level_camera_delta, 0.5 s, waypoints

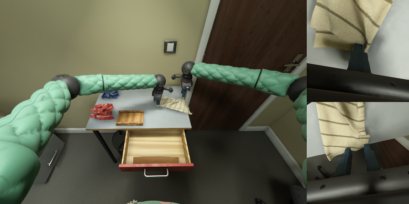R 216 624 676, 0 100 0, 0 0 100, 26. L 36 702 655, 0 100 0, -25 0 -97, 0. Base. Head 0 46. Camera 1516, 0 73 69, 100 0 0

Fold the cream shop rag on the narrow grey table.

R500500500500500501500 L460505490500491500501 B500501500 E504498
